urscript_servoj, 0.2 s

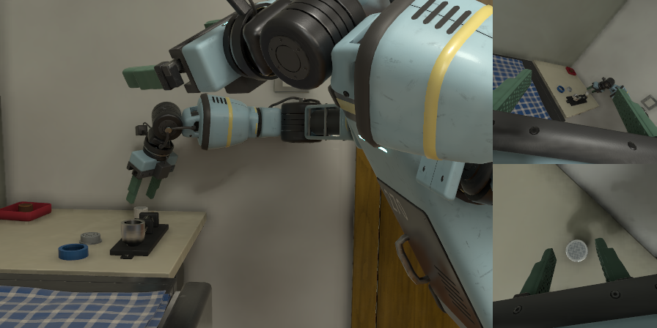R joints 98 72 -68 80 -118 75 51, 572 -618 907, 33 -32 -89, -67 -74 2, 54. L joints 42 96 12 129 -36 23 -6, 447 242 1247, 59 -80 -7, -71 -56 42, 110. Torso joints 390. Base. Camera 417 993 1248, -6 -98 -16, -100 6 0
servoj([1.7108, 1.2493, -1.1855, 1.3914, -2.0622, 1.3045, 0.8927]) # right
rq_move(131) # right
servoj([0.7244, 1.6746, 0.2116, 2.2452, -0.6366, 0.4033, -0.1041]) # left
rq_move(0) # left
set_torso([0.390])
set_base([0.000, 0.000, 0.0000])

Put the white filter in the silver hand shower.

servoj([1.6870, 1.2499, -1.1906, 1.3918, -2.0669, 1.2783, 0.9036]) # right
